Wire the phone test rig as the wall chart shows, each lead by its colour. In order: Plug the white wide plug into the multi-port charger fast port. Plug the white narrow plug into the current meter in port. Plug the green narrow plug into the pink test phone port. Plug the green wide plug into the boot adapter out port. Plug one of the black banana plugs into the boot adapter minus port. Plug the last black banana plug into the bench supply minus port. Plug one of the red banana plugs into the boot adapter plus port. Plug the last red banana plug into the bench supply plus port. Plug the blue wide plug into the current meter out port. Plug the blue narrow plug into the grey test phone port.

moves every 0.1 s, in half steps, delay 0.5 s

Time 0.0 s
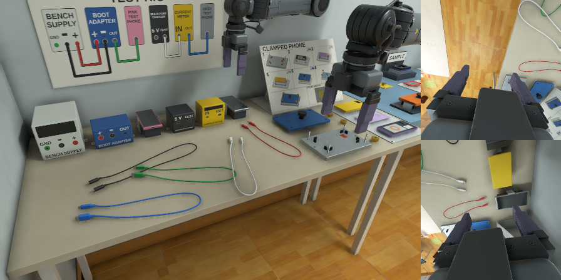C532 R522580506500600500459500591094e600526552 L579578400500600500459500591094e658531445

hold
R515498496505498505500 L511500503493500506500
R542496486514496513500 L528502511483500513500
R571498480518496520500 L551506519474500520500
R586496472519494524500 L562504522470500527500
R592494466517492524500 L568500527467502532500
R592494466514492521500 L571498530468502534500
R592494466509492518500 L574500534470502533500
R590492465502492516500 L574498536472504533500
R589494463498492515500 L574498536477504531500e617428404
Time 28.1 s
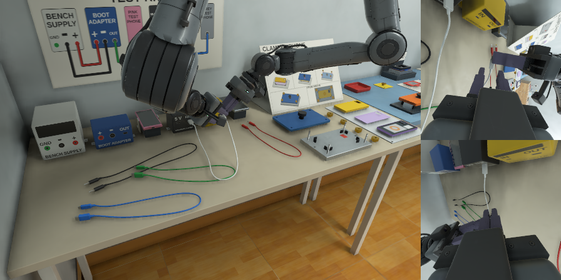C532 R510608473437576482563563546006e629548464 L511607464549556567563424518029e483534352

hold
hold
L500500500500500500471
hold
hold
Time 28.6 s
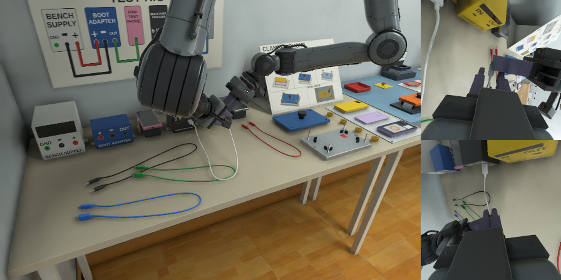C532 R510608473437576483563563546006e629548464 L515611469549556567563424518029e485537355

hold
hold
hold
hold
hold
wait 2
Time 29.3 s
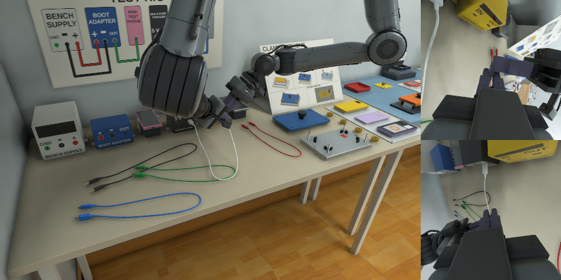C532 R510608473437576483563563546006e629548464 L515611469549556567563424518011e485537355

R500500500500500500523
hold
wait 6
R507492502
R518478505
R534464509502498499500
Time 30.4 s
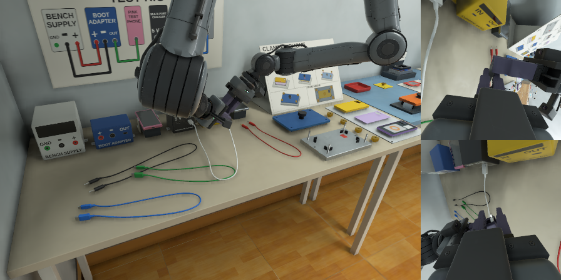C532 R510608473437576483563563546029e629548464 L515611469549556567563424518011e485537355

R547450512503498497500
R550454509511492493500 L496502501498500507500
R545470504521484486500 L487506506490498517500
R540482502526478482500 L477508508485496527500
R535490501526476480500 L470510512478496535500
R531494500525476479500 L471514514475498538500
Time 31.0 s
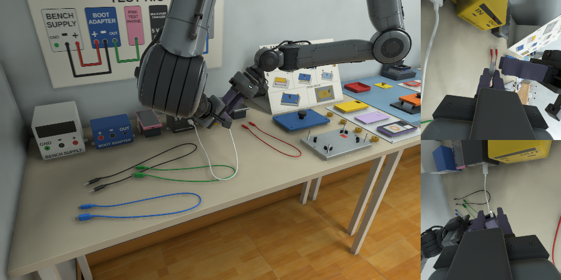C532 R517601475438577483563561548029e636545464 L515611469549556567563424518011e485537355

R529496500525474479500 L469514515473498537500
R529496500523474479500 L469512515473498537500
R529498498523474477500 L469514515473498537500
R529498498520474476500 L467516517470498535500
R529498498518474476500 L466516520468498536500
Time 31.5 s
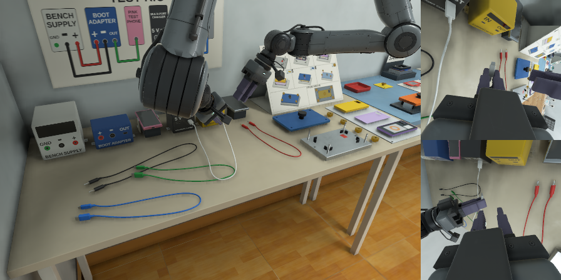C532 R527595476452587490560541569029e642543473 L509613470532574559578444528011e486539358

R524500496515476479500 L468518519473500530500
R518500499512480482500 L475518521481500520500
R510500497507488488500 L482514517489500511500
L494506508
hold
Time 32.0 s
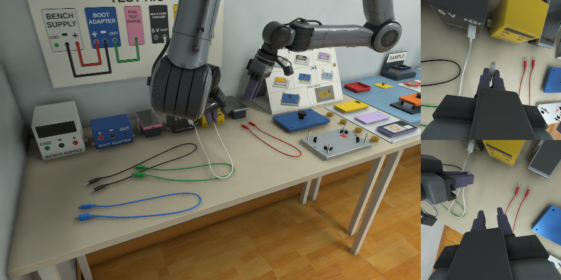C532 R535595476473596501545512589029e637545497 L500617475502593536590482540011e486546371

hold
hold
R500500500
hold
hold
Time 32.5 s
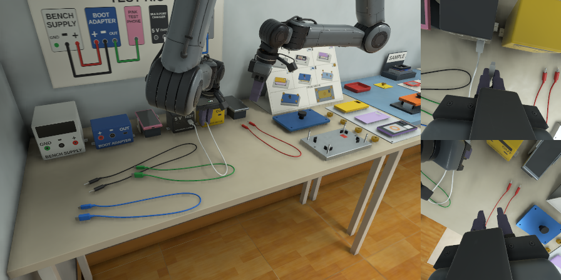C532 R539595476483598506534500594029e634546498 L495621479489597524591500541011e483548380

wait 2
L518508512
L535514523
L537522537
L528528542
L512522536
L501510527
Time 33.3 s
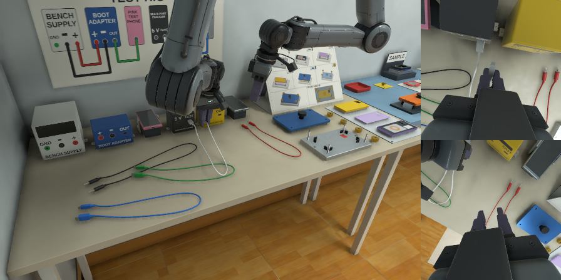C532 R538595475483598506534500594029e634546498 L497621480490597524591500541011e483549381

L495504518
L495502514
L494500510
L494498510
L494498510
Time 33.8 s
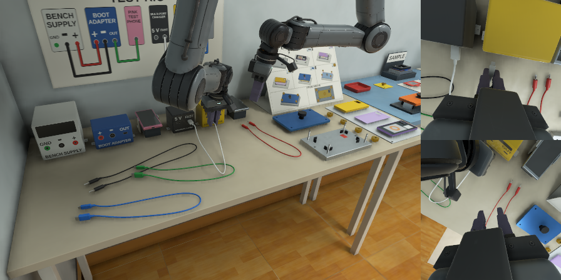C532 R539595476483598506534500594029e634546498 L502627490490597524591500541011e484551392

L496500509
L495498512
L494498514
hold
hold
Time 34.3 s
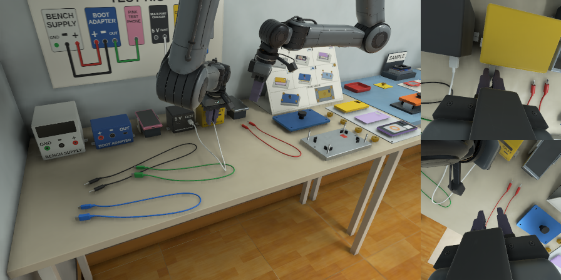C532 R539595475483598506534500594029e634546498 L501627492490597524591500541011e486552394

hold
hold
hold
hold
L492498517
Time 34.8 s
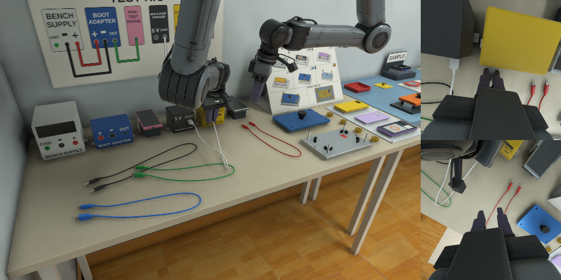C532 R539595475483598506534500594029e634546498 L501627493490597523591500541011e486552395

L489498522
L490496524
L488496526
L491496521
hold
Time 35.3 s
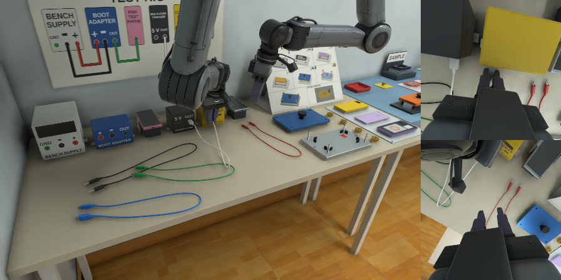C532 R539595475483598506534500594029e634546498 L501627493490597523591500541011e486552395

L495498512
L499500502
L501500498
L503500495
L504500493
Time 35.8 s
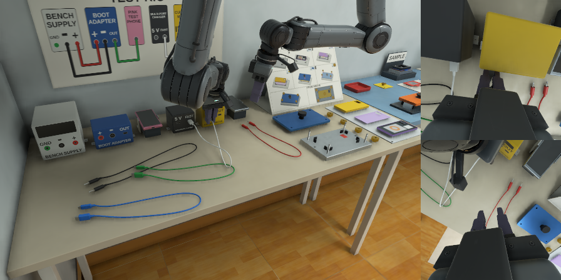C532 R539595475483598506534500594029e634546498 L501627494490597522591500541011e487553396

hold
hold
hold
hold
hold
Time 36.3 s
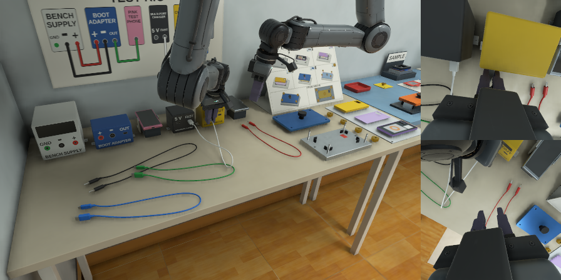C532 R538594476483598506534500594029e634546498 L501627494489596524591500541011e486552395

hold
L504500493
hold
L504500493498500501518
hold
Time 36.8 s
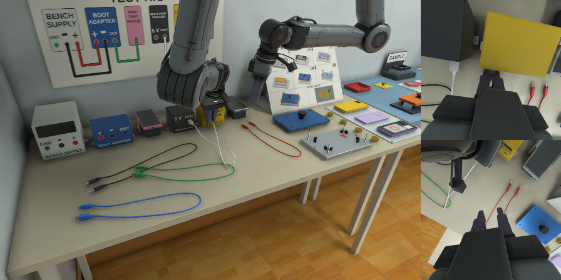C532 R538594476483598506534500594029e634546498 L501627494489596524591500541011e486552395

hold
hold
hold
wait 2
L501490496
L504472491
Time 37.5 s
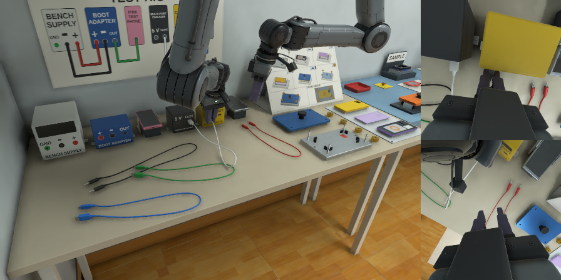C532 R539595476483598506534500594029e634546498 L501627493489597524591500541021e486552395

L507456481
L512444470
L517438458
L522434450502500499500
L521440455
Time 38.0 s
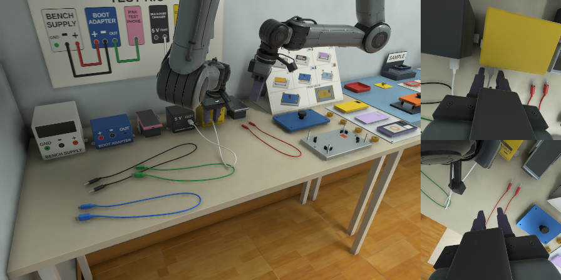C532 R539595475483598506534500594029e634546498 L501624492489597524591500541029e486552393

L517454462
L512472476
hold
L500498500
hold
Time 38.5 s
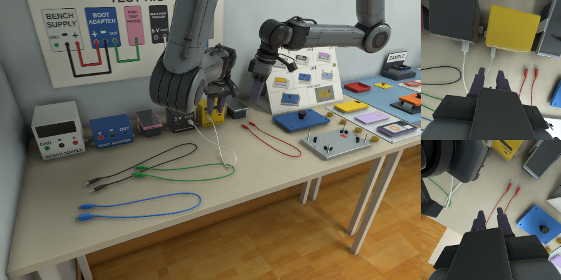C532 R539595475483598506534500594029e634546498 L506608482490596525591499541029e482549382

hold
B500500503
B499500512
B499500523
B499501534
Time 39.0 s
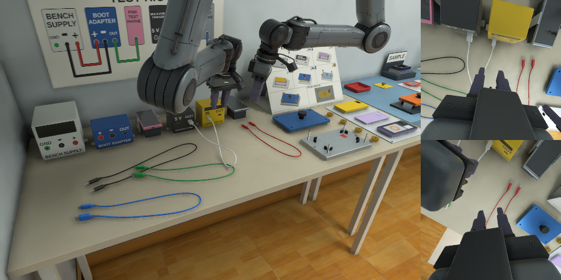C532 R539595476483598506534500594029e634546498 L508603478489596525591500541029e480548380

B498501544
B497501554
B497502561
B497502567
B497502572
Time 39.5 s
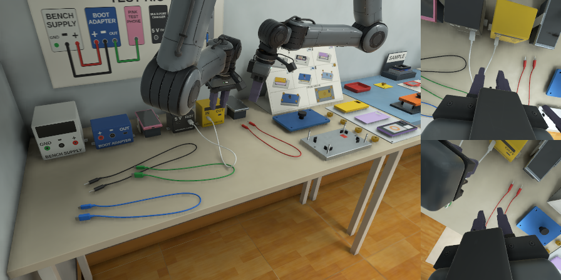C532 R537595474483598505530500596029e630546502 L506603475488596524589499545029e484548375

B497502575
B497501575
B497501574
B497502572
B497502569
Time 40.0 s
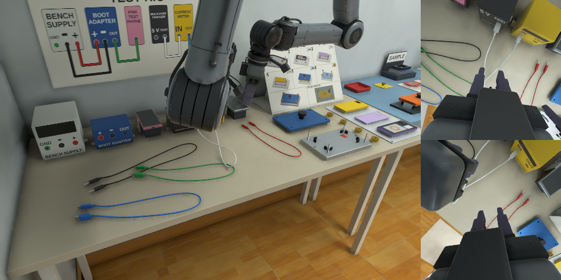C532 R529595466482598501507500600029e612546515 L498603460483596521576499565029e501548356

L499500498 B497502563
B497501555
B498501546
B498501536
B499501526
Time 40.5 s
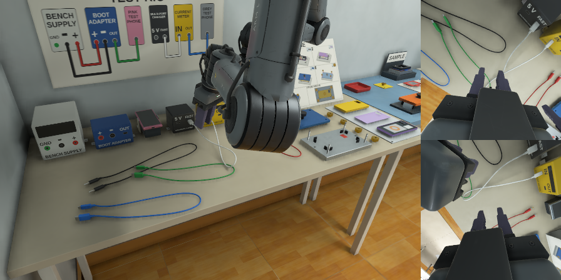C532 R521595453483598496476500597029e587546525 L494603438478596514553499585029e526548341

B500500515
hold
hold
hold
hold
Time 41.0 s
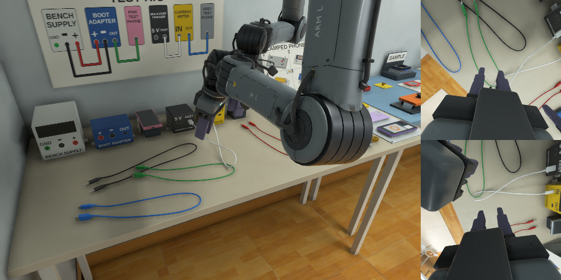C532 R519595445484598493461500592029e573546527 L495603426476596511538499592029e542548336

hold
L488502503501514504500
L476504504502530508500
L468504505501540512500
L466506505500546515500
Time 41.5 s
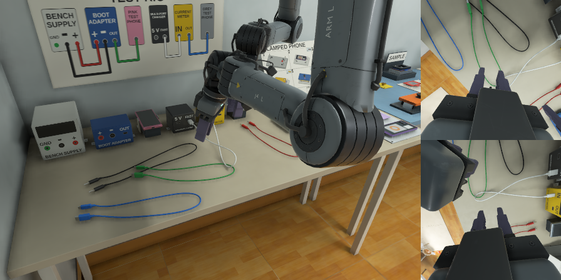C532 R519595445484598493459500591029e572546527 L495603425475596510537500593029e543548336

L462506504498548515500
L462506506495548514500
L462506506494548514500
L462508506494548514500
L462508504492548515500
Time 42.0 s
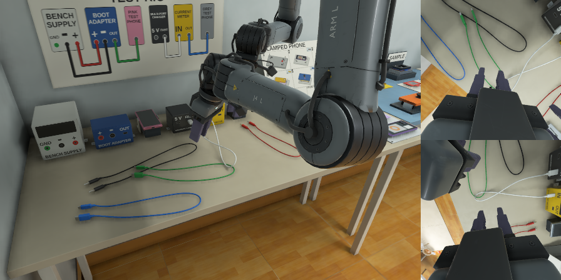C532 R519595445484598493459500591029e572546527 L488604426471594518562503578029e543547335

L464508504490548515500
L464508504489548513500
L464508504487546512500
L466508505487546512500
L466510505487548512500e444486507
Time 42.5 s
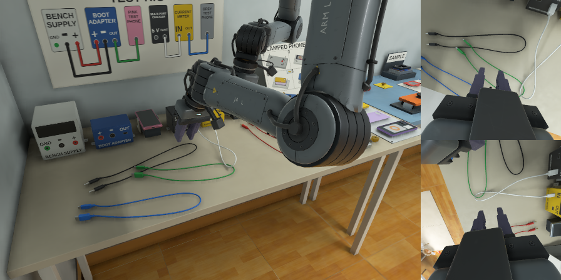C532 R519595445484598493459500591029e572546527 L479606428469592526588516545029e534546334

L465510501484548511500e443484512
L465510501482546509500
L468510503483546507500
L466512503483546507500
L465512501481546505500
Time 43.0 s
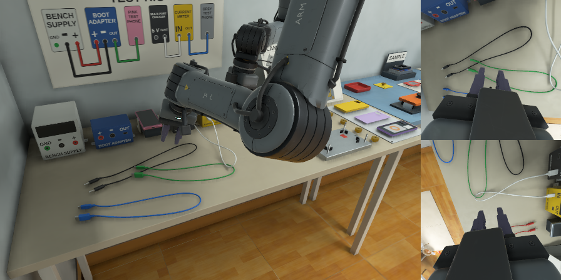C532 R519595445484598493459500591029e572546527 L468609429471591529594532494029e520543334

L468512503480548503500
L469512502482548503500
L469512500482546501500
L468514498479546500500
L469514500481546497500
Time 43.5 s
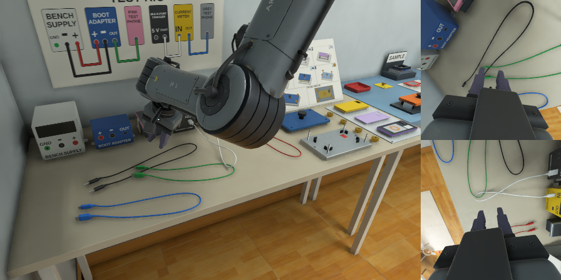C532 R519595445484598493459500591029e572546527 L459612429476594526581534452029e506539340

L471516500480546495500
L471518500479546493500
L471520502481546491500
L473524499483544490500
L479526498487534491500
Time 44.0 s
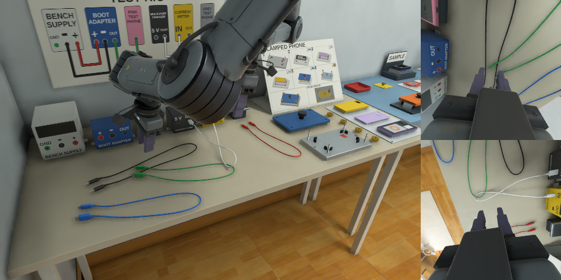C532 R519595445484598493459500591029e572546527 L450616429485597517549522416029e492533351

L487524499490524494500
L494516500495512497500
L498506501498504499500
hold
hold
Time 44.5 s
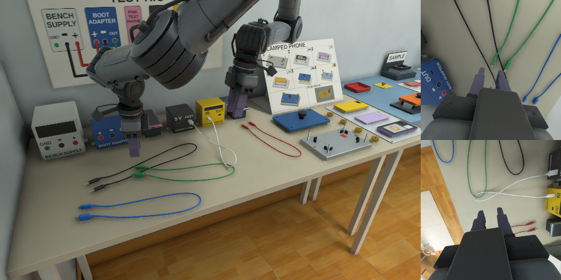C532 R518595445484598493459500591029e572546527 L442622429497600504510504401029e482526369

hold
hold
L502516499500502500486
L506532498
L506538500500504500500
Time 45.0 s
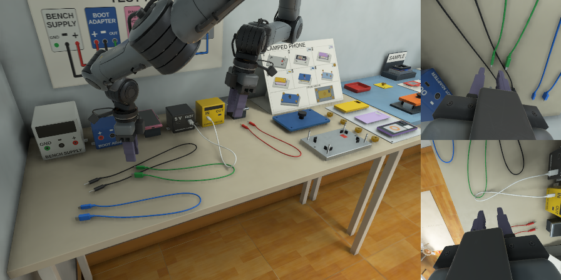C532 R519595445484598493459500591029e572546527 L441624429500600500501500400029e481525374

L504538499
L502528501
L502516499
L500508500
L500502500
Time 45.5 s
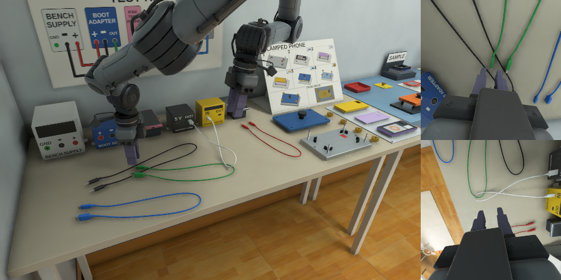C532 R519595445484598493459500591029e572546527 L442630429500600500499500400015e482526376

hold
L500500500500500500485
hold
hold
hold
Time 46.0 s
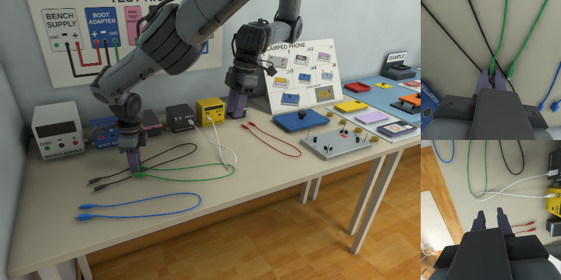C532 R519595445484598493459500591029e572546527 L442635429500600500499500400015e483527379

hold
hold
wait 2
R477496515496506509500 L503470503502500501500
R453492532491512521500 L507440509504502505500
R433488543486516525500 L510422522507502511500
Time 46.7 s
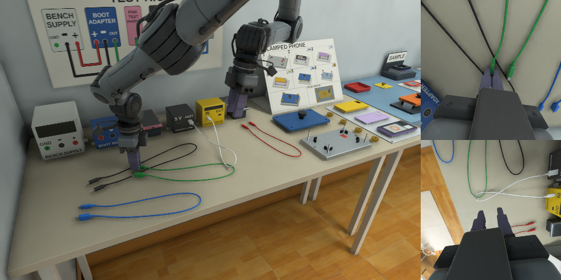C532 R519595445484598493459500591029e572546527 L442635429500600500499500400006e483527379

R428488549479518522500 L521416540514502513500
R429490544470518519500e521458554 L532422549522504513500
R429490542467516515500e543468536 L539432558533504514500
R430490540463514510500e531472529 L538442562541504512500
R435492536460512505500 L540450562546506508500
R439494533460508498500 L537458560549506505500
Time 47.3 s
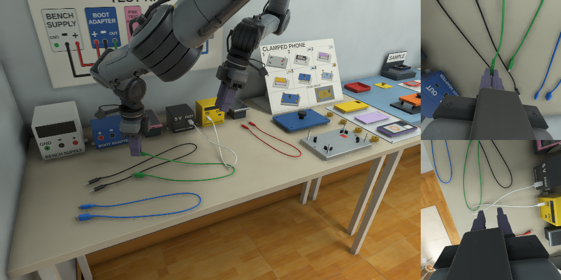C532 R503592455465592483471507596029e562538543 L446616435491599509497508400006e482527366

R443496526459506495500 L534464555550506501500
R443500518459506493500 L530468550550508501500
R447504512460504490500 L527470545548508499500
R459508503471502491500 L522478533539504500500
R469512494482500495500 L513486523529502500500
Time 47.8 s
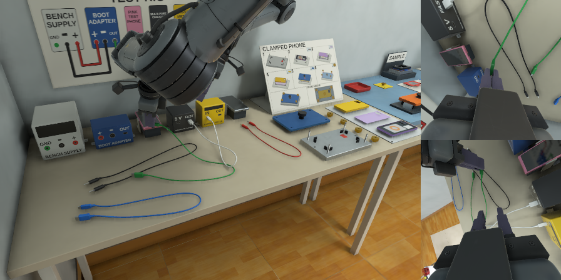C532 R486590464457581459481536591029e567530552 L456603450484589543491542410006e489530349

R483510492491500498500 L507494511516502500500
hold
L501500502
R500500500500500500500
hold
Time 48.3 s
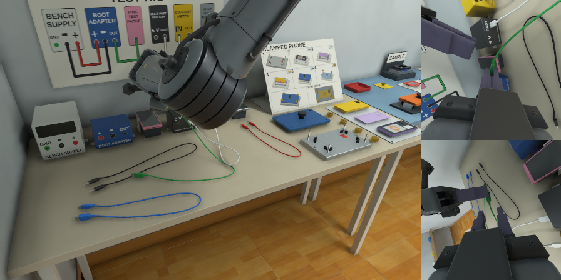C532 R474592466461568437488564576029e561530552 L462596461487566574487573433006e498534341

hold
hold
hold
R493508491
R489518482
R486522479 L499500498
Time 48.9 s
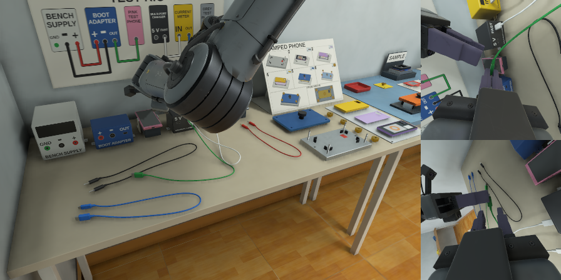C532 R473592466461567437488564576029e561531551 L462596462488564576486574434006e499535340

R488522478
R490516486
R493510491
R499506496
hold
hold
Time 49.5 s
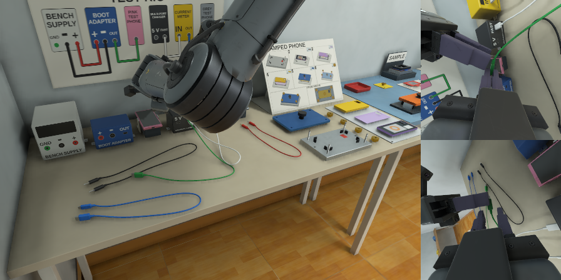C532 R470597461461567437488565575029e558535547 L462596461488564575486574434006e499535340

R500500500500500500471
hold
hold
hold
hold
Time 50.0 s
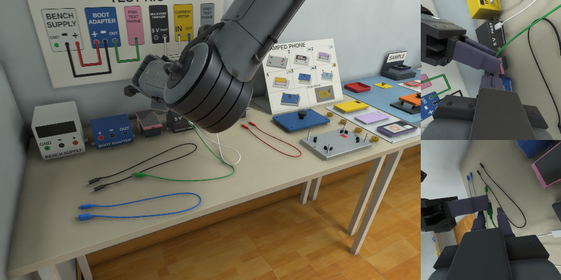C532 R469598460461567437488564576029e558536545 L462596462488564575486574434006e499535340

hold
hold
hold
L500500500500500500523
hold
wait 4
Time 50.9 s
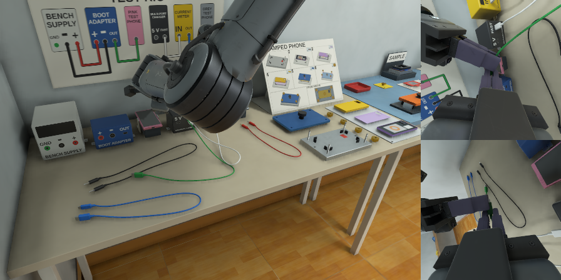C532 R469598460461567437488564576011e558536545 L462596462488564575486574434006e499535340

L501490489
L504474470
L504464447498496494500
L503462429496488487500
R498502501503502497500 L500472425496478476500
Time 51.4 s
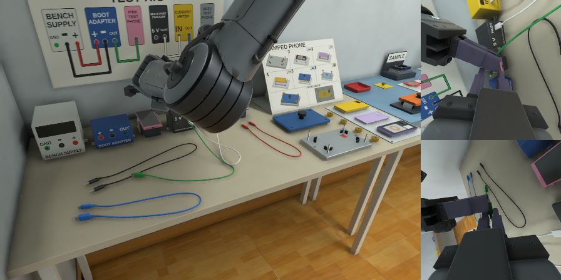C532 R469598460461567437488564576011e558536545 L462596462488564575486574434029e499535340

R498508501506508490500 L497488430493470467500
R498512499510516483500 L493498436490464463500
R498516499513522478500 L491502438488462464500
R498516499514524475500 L492506440489462466500
R498518501515524477500 L492506442491462467500
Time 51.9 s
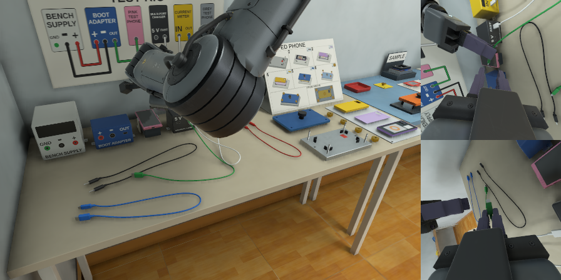C532 R469598460462568438489564576011e557536545 L463587446487567573501573432029e502529327

R498518501515524477500 L492506442489460468500
R500518500517526479500 L492506442489458468500
R498516501518528481500 L488506443490458470500
R498518501516528481500 L490508442488458472500
R499518502516528483500 L491506444489456474500
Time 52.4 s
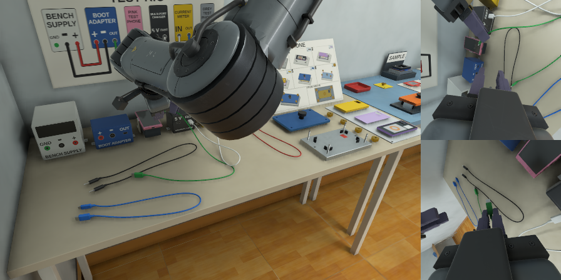C532 R469603460465582453517554582011e553540540 L461588429487578561548559435029e504525320

R499518502516528483500 L491506444489454474500
R499518502517528485500 L493508444489454476500
R497516503517530487500 L491508444490454478500
R497516503518530489500 L491508444488454478500
R497518503518530489500e481512447 L491508444488452480500
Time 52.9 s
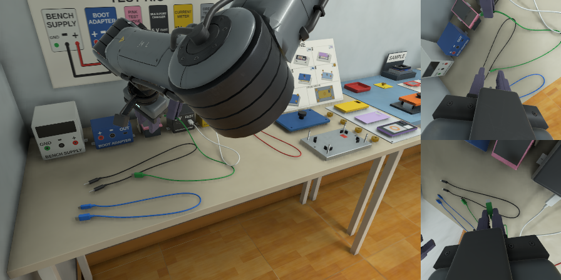C532 R468608460473594477550534580011e546546529 L459590411488588546587532462029e505521316

R495520505518530491500 L491508444489452482500
R495520505519530493500 L492508442487452483500
R498520507519532495500 L491508444488452485500
R495520512520532497500 L490508447488450487500
R494522514518526497500 L491506453491456488500e490482492
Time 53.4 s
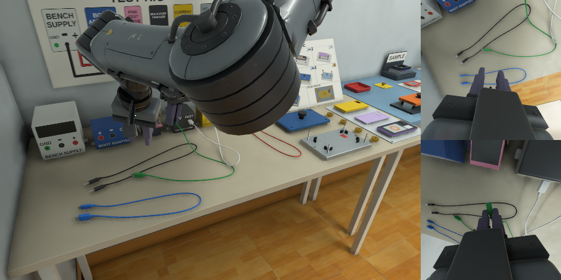C532 R468613461480598498572516567011e542550514 L457591397489594533599512500029e506519313

R492522517512518499500 L494504464492466492500e489478489
R493514512506510500500 L497502476495478495500
R498506507502504499500 L500502492498490499500
hold
hold
